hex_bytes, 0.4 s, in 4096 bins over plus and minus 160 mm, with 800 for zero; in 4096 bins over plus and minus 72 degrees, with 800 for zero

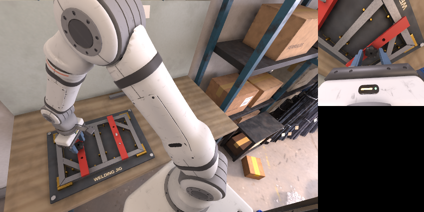R -270 612 313, 0 100 1, -14 1 -99, 47. Base. Camera 671, 8 73 68, 99 -12 0

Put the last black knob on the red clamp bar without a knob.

8DA67165B801800752923800800800
